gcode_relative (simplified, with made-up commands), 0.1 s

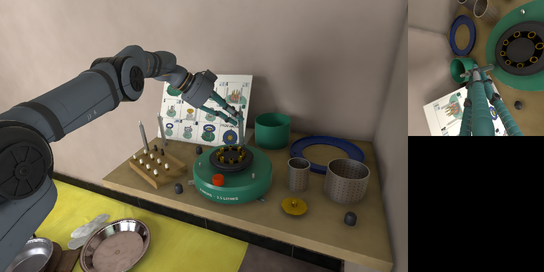R 832 9 179, 41 -60 -69, -91 -20 -36, 20. Base. Camera 118 -268 523, 77 44 -46, 45 -89 -11

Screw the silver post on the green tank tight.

G91 G1 X0.0 Y0.0 Z0.0 A0.0 B0.0 C0.0 S33.2
